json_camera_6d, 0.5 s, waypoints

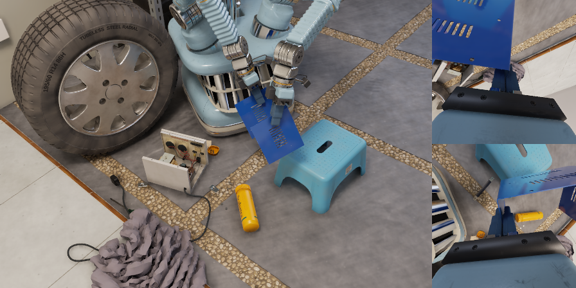R 162 -162 1590, 43 76 50, 22 45 -87, 6. L 193 -77 1410, -14 89 43, 21 45 -87, 6. Camera 1356, -6 -71 -71
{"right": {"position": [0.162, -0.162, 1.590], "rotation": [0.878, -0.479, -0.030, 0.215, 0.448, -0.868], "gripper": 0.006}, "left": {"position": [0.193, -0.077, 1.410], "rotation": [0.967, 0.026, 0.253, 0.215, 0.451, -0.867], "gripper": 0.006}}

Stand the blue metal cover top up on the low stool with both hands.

{"right": {"position": [0.370, -0.175, 1.581], "rotation": [0.698, -0.459, -0.549, -0.308, 0.499, -0.810], "gripper": 0.000}, "left": {"position": [0.294, -0.077, 1.423], "rotation": [0.941, 0.055, -0.332, -0.314, 0.504, -0.805], "gripper": 0.000}}
